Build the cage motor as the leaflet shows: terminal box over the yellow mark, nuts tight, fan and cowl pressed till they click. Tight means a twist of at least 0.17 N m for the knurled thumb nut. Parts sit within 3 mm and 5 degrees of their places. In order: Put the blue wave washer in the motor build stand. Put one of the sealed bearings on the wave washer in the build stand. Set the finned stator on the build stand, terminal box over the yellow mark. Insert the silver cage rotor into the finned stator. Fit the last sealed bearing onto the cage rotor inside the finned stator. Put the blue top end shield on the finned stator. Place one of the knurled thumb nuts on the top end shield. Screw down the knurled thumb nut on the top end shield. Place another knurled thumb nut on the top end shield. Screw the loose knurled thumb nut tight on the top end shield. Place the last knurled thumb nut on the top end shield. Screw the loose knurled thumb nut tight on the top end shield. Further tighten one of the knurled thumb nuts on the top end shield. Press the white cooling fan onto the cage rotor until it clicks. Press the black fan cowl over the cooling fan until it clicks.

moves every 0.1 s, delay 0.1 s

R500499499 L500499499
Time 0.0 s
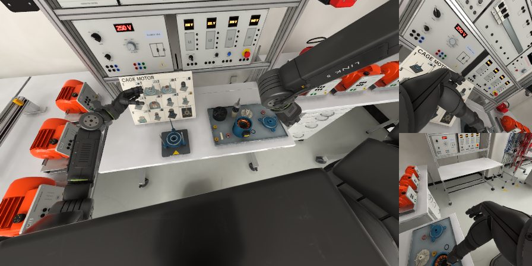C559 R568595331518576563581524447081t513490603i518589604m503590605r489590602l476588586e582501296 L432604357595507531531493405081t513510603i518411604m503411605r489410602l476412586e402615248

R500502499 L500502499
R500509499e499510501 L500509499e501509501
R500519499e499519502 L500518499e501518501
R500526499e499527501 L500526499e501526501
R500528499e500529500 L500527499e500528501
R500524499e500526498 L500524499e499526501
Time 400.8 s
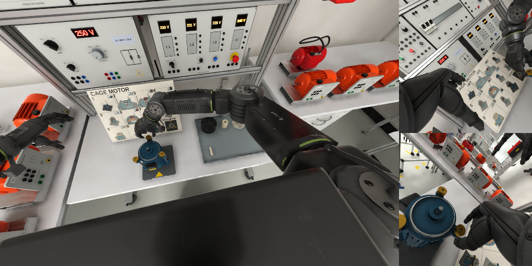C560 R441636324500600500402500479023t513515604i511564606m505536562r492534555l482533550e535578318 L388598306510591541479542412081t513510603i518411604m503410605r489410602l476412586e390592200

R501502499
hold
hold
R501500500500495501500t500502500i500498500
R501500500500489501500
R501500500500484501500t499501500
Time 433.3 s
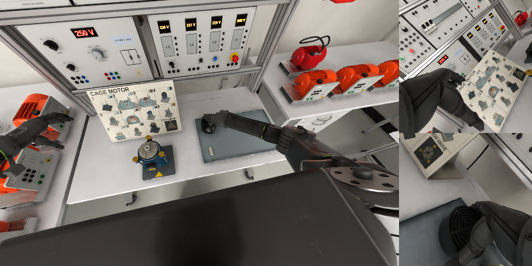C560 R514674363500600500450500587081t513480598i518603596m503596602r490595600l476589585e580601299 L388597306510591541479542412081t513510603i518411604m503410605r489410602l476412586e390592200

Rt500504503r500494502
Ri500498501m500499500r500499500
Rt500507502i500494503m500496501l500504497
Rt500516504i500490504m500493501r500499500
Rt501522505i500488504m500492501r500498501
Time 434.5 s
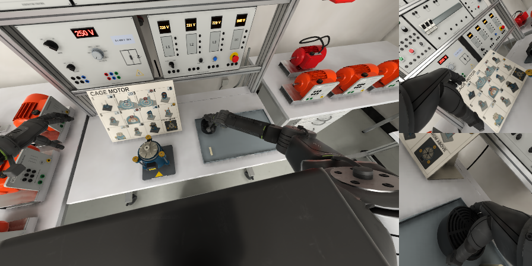C560 R514673363500600500450500587081t514488602i518596599m503594603r489591601l477586587e580600299 L388597306510591541479542412081t513510603i518411604m503410605r489410602l476412586e390592200

R496474496500499500500t498517503i499490503
R486459489500495500500
R476451480500491500500
R466449471500487500500
R460450466500485500500t496516503m501488502r501495502l499501499e500487512
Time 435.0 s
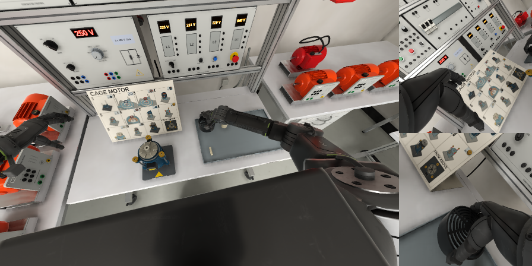C560 R508659358500600501444500583081t514489602i518596599m503594603r489592601l477587586e583597300 L388597306510591541479542412081t513510603i518411604m503410605r489410602l476412586e390592199

R456453463499483500500
R455456462499482500500
R454457461499482500500
R453458460499482500500t495516503i500492504r501493502l500502499
R452458460499482500500
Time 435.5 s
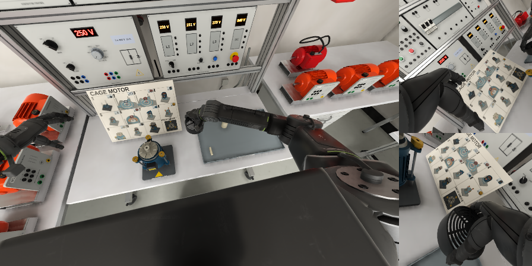C560 R490641344500600500426500567081t513488602i518596599m503594604r489592601l477586587e579593306 L388597306510591541479542412081t513510603i518411604m503410605r489410602l476412586e390592200

R452459459500482501500
R452460460500482501500
R452460459500481501500e463489518
R452462459499481500500
R452463458499481500500
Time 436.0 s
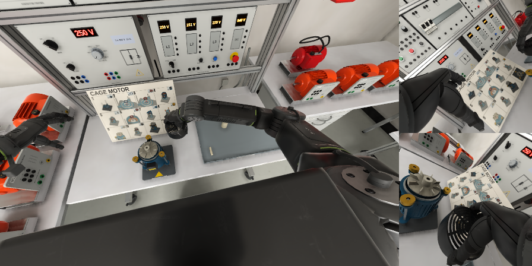C560 R470626328500600500412500547081t512488602i518597600m503594604r489592601l477588586e566590312 L388597306510591541479542412081t513510603i518411604m503410605r489410602l476412586e390592200

R451467457499481500500t498515503i499491503
R450471457500481500500e450483513
R451483459500481501500e451481511
R456496462500483501500e456486506
R468511472500487501500
